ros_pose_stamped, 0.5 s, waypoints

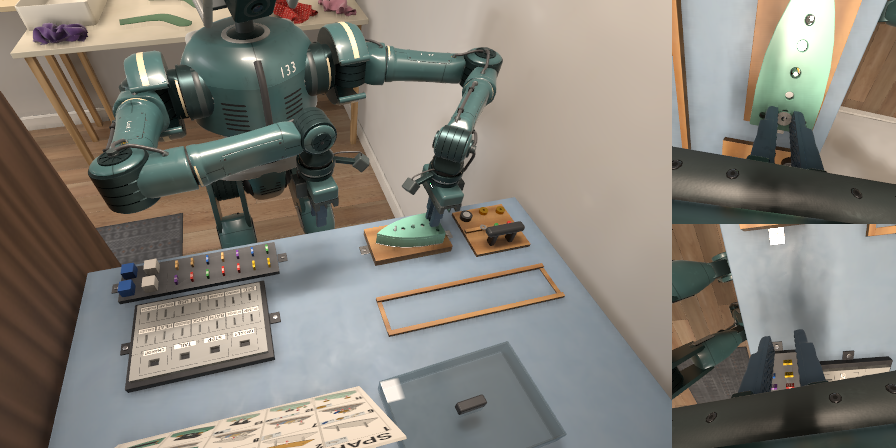R 360 39 152, -1 0 -100, 100 0 -1, 23. L 395 304 77, 0 -1 -100, -99 14 0, 14. Base. Camera 893 -123 743, -63 24 -74, 35 94 0
right_pose: {position: {x: 0.3604, y: 0.0389, z: 0.1516}, orientation: {x: -0.707, y: -0.708, z: 0.002, w: 0.004}}
right_gripper: {position: 0.0227}
left_pose: {position: {x: 0.3946, y: 0.3037, z: 0.0770}, orientation: {x: 0.658, y: -0.753, z: 0.003, w: 0.001}}
left_gripper: {position: 0.0142}
base: {forward: 0.0000, left: 0.0000, turn_left: 0.000}

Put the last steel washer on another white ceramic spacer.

right_pose: {position: {x: 0.3605, y: 0.0390, z: 0.1516}, orientation: {x: -0.707, y: -0.708, z: 0.002, w: 0.004}}
left_pose: {position: {x: 0.3946, y: 0.3037, z: 0.0687}, orientation: {x: 0.658, y: -0.753, z: 0.003, w: 0.001}}
left_gripper: {position: 0.0242}
base: {forward: 0.0001, left: 0.0001, turn_left: 0.000}
